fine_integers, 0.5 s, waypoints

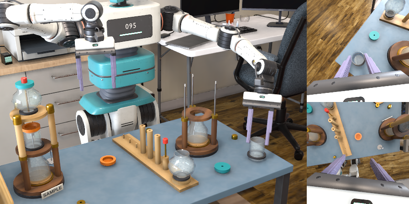R 380 -249 258, -1 0 -100, -31 -95 0, 100. L 714 197 68, 34 -37 -86, -74 -67 0, 52. Base. Camera 1709 -756 779, -81 44 -39, 49 87 -2
37951,-24865,25774,30993,-5001,-126,9962,71449,19662,6820,25996,-11575,7063,5163,0,0,0

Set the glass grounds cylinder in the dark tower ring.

37958,-24891,25770,30994,-5001,-125,9962,71459,19555,8529,25994,-11577,7059,4133,-25,-5,3
